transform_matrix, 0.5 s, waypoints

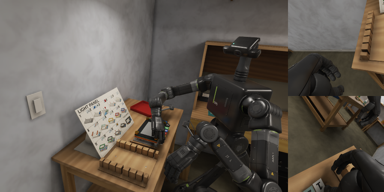R 416 15 60, 0 7 -100, -1 100 7, 36, tips 20 19 125, 24 70 125, 7 69 125, -10 40 66, -21 39 60. L 432 321 124, 0 0 -100, -97 -24 0, 18, tips 15 -30 125, 21 -63 125, 4 -64 126, -13 -64 121, -27 -65 109. Base. Camera 651 786 656, -15 -92 -37, -99 14 6
right matrix: -1.000 -0.014 0.000 0.416 -0.014 0.998 0.068 0.015 -0.001 0.068 -0.998 0.060; gripper: 0.036; thumb: 0.020 0.019 0.125; index: 0.024 0.070 0.125; middle: 0.007 0.069 0.125; ring: -0.010 0.040 0.066; little: -0.021 0.039 0.060
left matrix: 0.240 -0.971 0.000 0.432 -0.971 -0.240 0.000 0.321 -0.001 0.000 -1.000 0.124; gripper: 0.018; thumb: 0.015 -0.030 0.125; index: 0.021 -0.063 0.125; middle: 0.004 -0.064 0.126; ring: -0.013 -0.064 0.121; little: -0.027 -0.065 0.109
base: 0.000 0.000 0.000

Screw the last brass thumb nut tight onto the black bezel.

right matrix: -0.990 -0.138 -0.005 0.441 -0.139 0.988 0.067 0.019 -0.004 0.067 -0.998 0.060; gripper: 0.029; thumb: 0.012 0.026 0.124; index: 0.024 0.071 0.125
left matrix: 0.239 -0.971 0.000 0.432 -0.971 -0.239 0.000 0.321 0.000 0.000 -1.000 0.124; thumb: 0.015 -0.031 0.125; middle: 0.004 -0.063 0.126
